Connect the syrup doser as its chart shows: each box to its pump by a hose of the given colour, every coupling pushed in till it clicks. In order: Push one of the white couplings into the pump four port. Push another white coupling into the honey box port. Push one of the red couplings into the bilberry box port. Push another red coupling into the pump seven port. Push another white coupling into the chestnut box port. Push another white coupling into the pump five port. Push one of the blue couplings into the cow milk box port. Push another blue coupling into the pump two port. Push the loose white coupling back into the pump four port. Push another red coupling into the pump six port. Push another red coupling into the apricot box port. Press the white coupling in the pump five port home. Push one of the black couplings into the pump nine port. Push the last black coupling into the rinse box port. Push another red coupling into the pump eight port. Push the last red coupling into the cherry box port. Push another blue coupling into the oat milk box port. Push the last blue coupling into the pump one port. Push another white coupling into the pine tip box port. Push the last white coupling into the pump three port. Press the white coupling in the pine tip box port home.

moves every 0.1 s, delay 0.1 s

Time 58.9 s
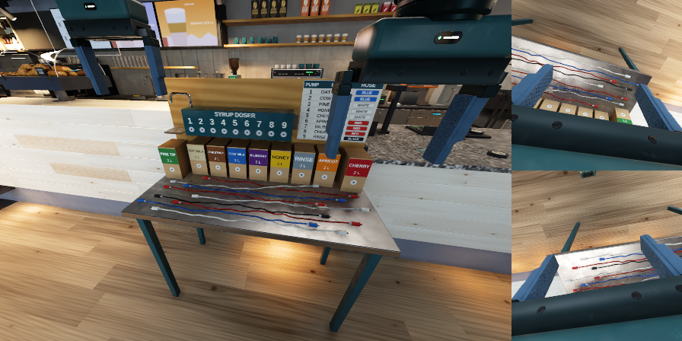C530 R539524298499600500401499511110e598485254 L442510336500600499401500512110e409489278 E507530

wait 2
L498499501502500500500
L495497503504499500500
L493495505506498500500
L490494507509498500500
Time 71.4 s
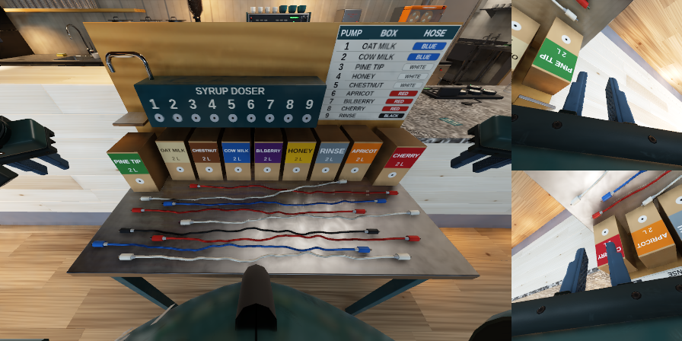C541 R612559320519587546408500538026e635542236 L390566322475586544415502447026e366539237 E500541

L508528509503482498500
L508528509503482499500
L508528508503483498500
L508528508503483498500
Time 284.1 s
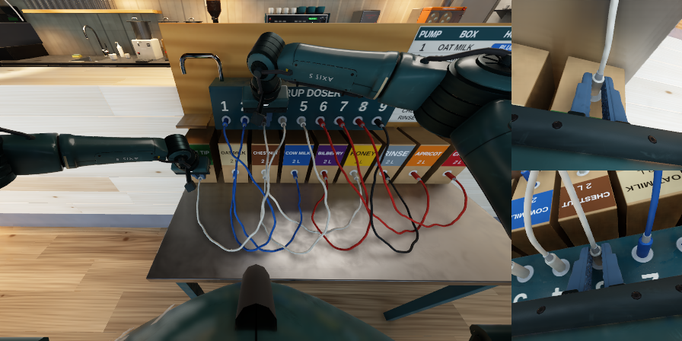C541 R506560373501586551400501500014e570520309 L448613368500589545400500499014e396538297 E500541

hold
R500501512
hold
hold
R500501505 L502496499e496495497
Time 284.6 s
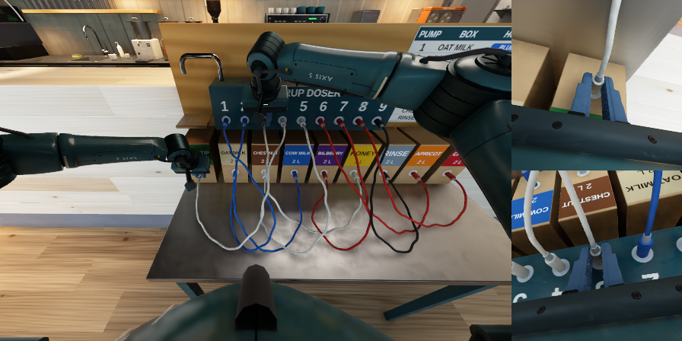C541 R506560373501586551400501500014e570520309 L448612369500589546400500499014e396538297 E500541

R500500499 L502497490e493493494
R500500498 L502497486e493495494
L501497486e494498495
L501497488e495499496
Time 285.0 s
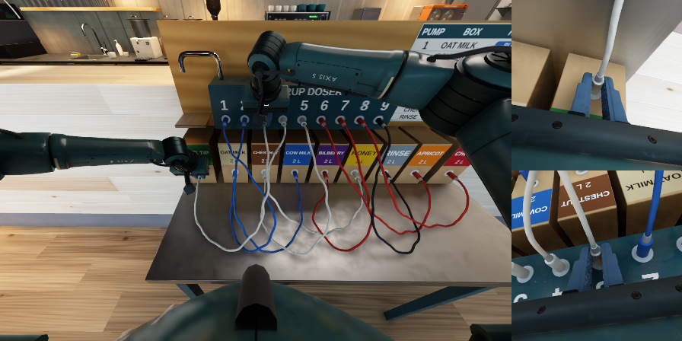C542 R506560372500585553400500500014e571520307 L448612364500587548400501499014e394536293 E500541

L501497489
R500500498 L501497490
L501497490
L501497490
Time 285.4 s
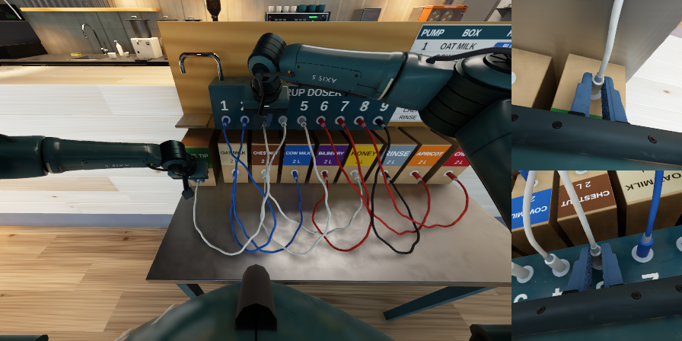C542 R506560372500584553400500500014e572520307 L449612361500588548400501499014e393536292 E500541

L501497490
hold
hold
hold
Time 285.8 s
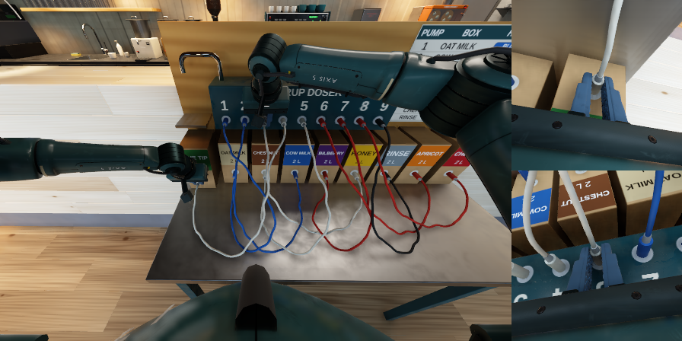C542 R506560372500584554400500500014e572520307 L449612359500588548400501499014e392536291 E500541

L500499499
hold
hold
hold
L500500500
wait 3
R500500498499500500512 L500499499500500500512
L500498499
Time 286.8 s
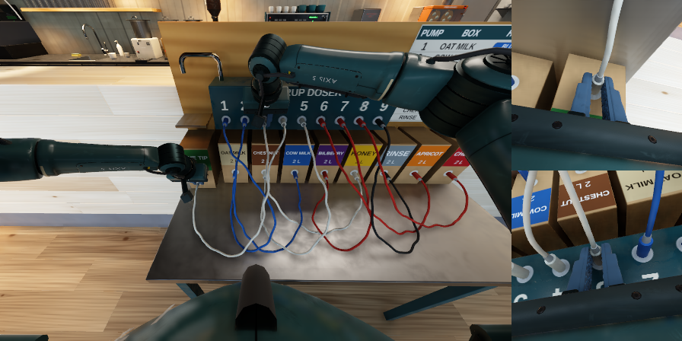C541 R506560372500584554400500500014e572520307 L449612359500587548400501499014e392536292 E500541

R500499500 L501497499
hold
hold
hold
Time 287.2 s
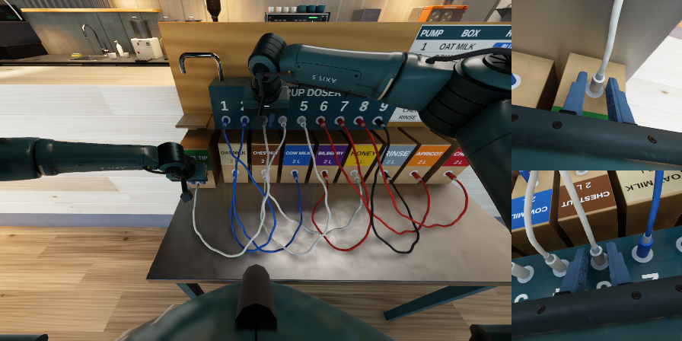C541 R506560372500585553400500500026e571520307 L449612359500587548400501499026e392536292 E500541

hold
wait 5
L500500499500500500474
hold
hold
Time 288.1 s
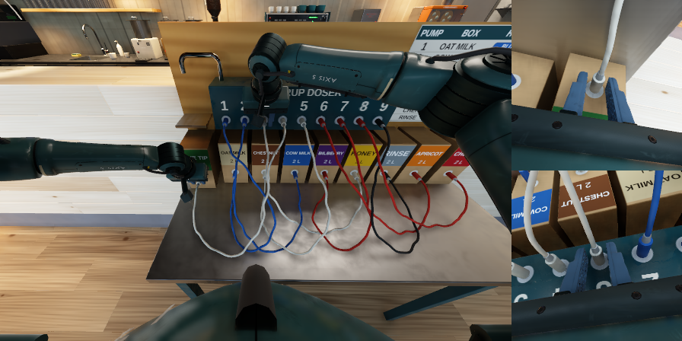C541 R506560372500585553400500500026e571520307 L449612358500588548400501499017e392536292 E500541

hold
L500500501
hold
L500501502
L500501503
L500501504
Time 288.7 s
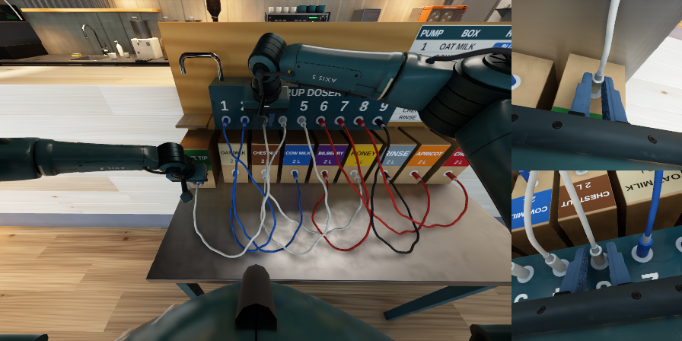C541 R506560372500585553400500500026e571520308 L449612359500588548400501499014e392536292 E500541

L500501505
L500501506
hold
hold
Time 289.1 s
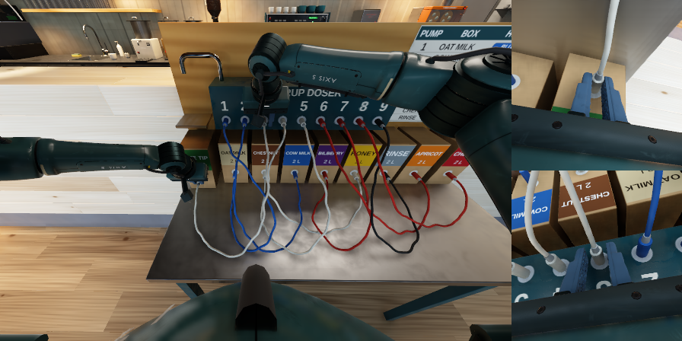C541 R506560372500585553400500500026e571520308 L449612359500588548400501499014e392536292 E500541

hold
L500501502
L500501501501500500512
hold
R500500501
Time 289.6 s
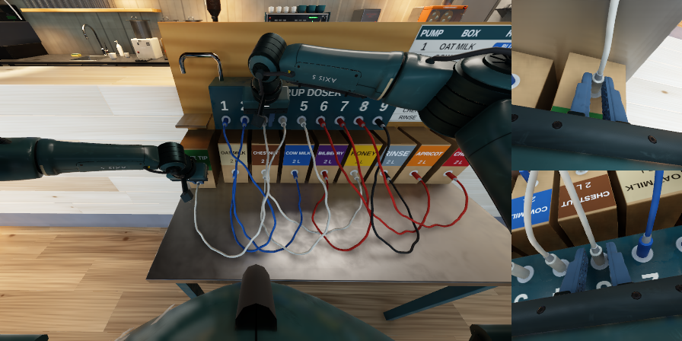C541 R506560372500585553400500500026e571520307 L449612359500587549400501499024e392536292 E500541

L500500500
hold
hold
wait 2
R500490494 L500491496
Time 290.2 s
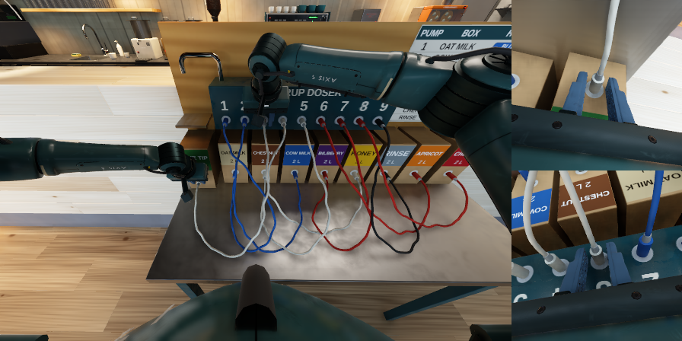C541 R506560372500585553400500500026e571520307 L449612359500587549400501499026e392536292 E500541

R501480486 L500482491
R505479473 L500476484
R510486462500499500500 L500475477
R514493454500498500500 L500476469
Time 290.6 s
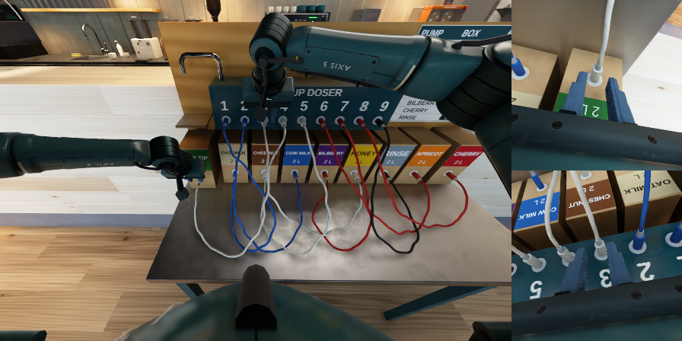C541 R508552361500585553400500499026e577515304 L449603352500587549400501499026e388532287 E500541

R516497450499497500500 L500477464
R520498449499497500500 L497476463499501500500
R525499452499497500500 L493473464499502500500e482489474
R533498459499496500500 L487470470500503500500e481489469
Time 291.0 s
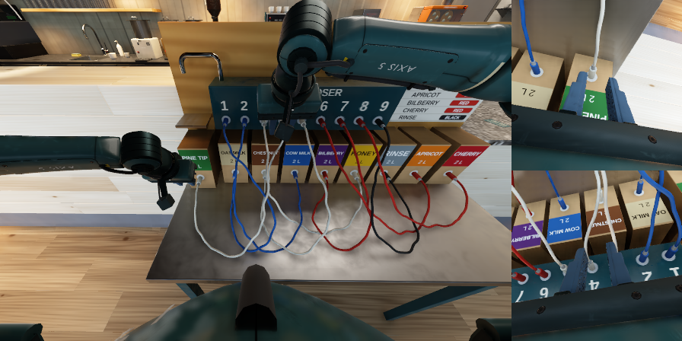C541 R517551340497585553400500494026e592514298 L447591336501587549400501501026e380528278 E500541

R541496466498496500500 L481468475500504500500e480494464
R547494475498496500500 L477466481500505500500e480501461
R551494482498495499500 L474465486499506501500
R553494486498495499500 L473465488499506501500
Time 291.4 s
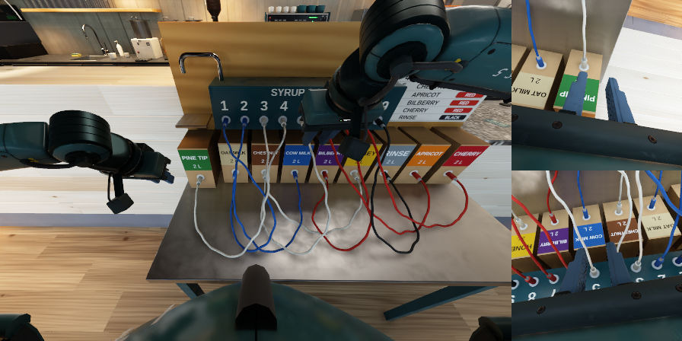C541 R537549328493585552401500487026e612517284 L438576327505587549400501508026e372527261 E500541

R553494487499495500500 L473465489500506500500
R554493487499495500500 L472465489500506500500
R554493488499496499500e529516450 L472465488500506501500
R553493489499496499500e523517452 L472465489500506501500
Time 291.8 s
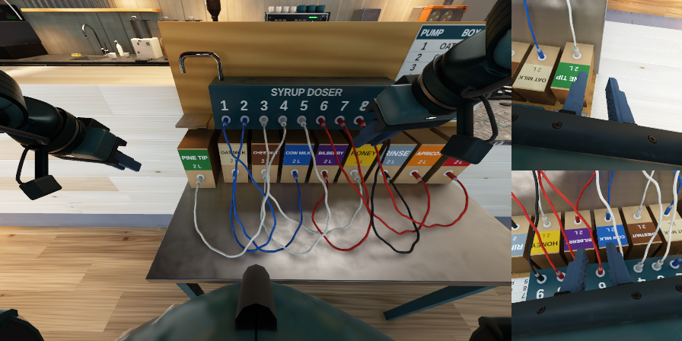C541 R560546322490586550402500480026e628526263 L426561322509587549402500518026e367532247 E500541

R552493488499495499500 L473465489500507500500
R551494488498495499500 L475467489499506500500
R548494488498496500500 L477470490499505500500
R538496491499497500500 L482477493500504500500
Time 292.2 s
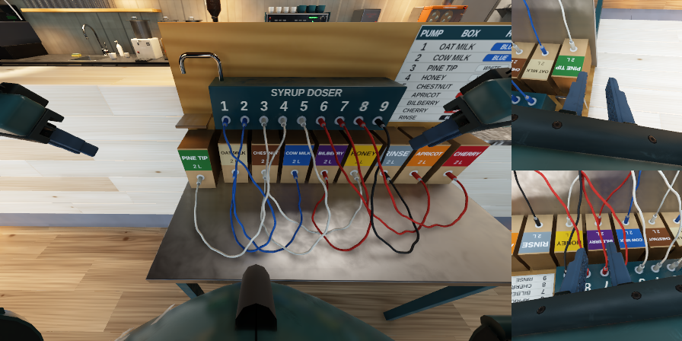C541 R582543317486587548404500473026e634535245 L415547317514587547404501527026e366535240 E500541

R527497494 L487484495500503500500
R513498498500499499500 L493493498
R504500500 L498498500
hold
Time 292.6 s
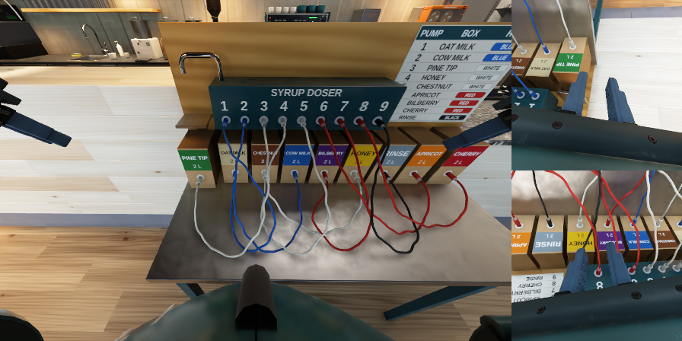C541 R590542316485587548405500470026e635537240 L412542316515587547405501530026e366535240 E500541

R500500500 L500500500
hold
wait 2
R499499500
hold
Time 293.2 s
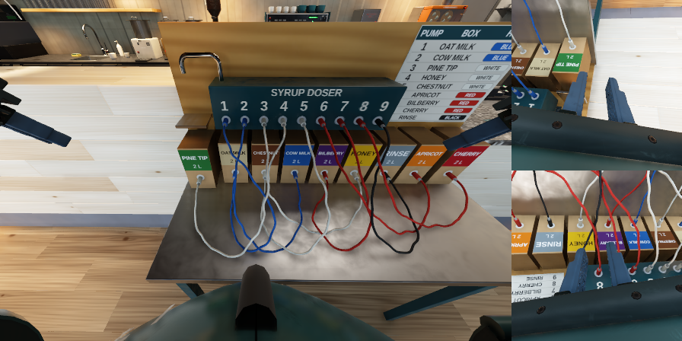C541 R590542316486587548404500471026e635537240 L412542316515587547405500530026e366535240 E500541

hold
hold
hold
hold
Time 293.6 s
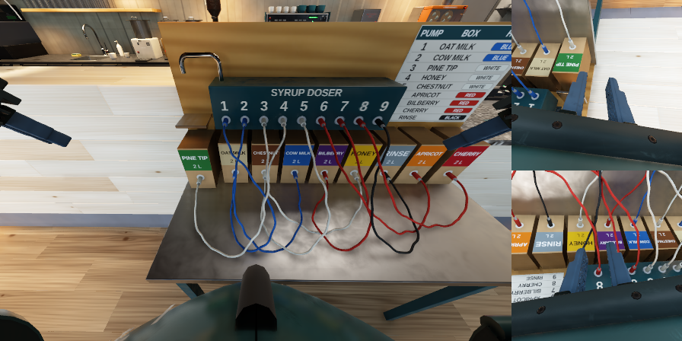C541 R589542316486587548404500471026e635537240 L412542316515587547405500530026e366535240 E500541

hold
hold
hold
hold
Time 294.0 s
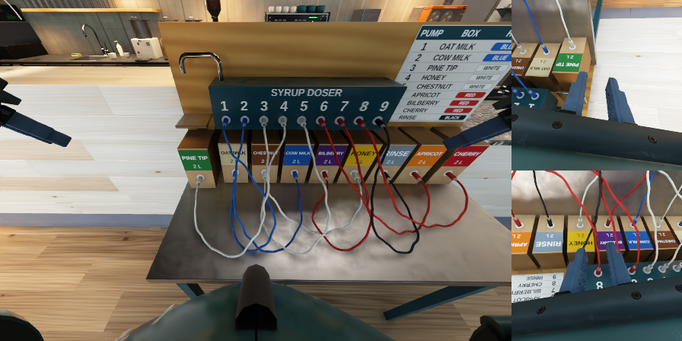C541 R589542316486587548404500471026e635537240 L412542316515587547405500530026e366535240 E500541

done
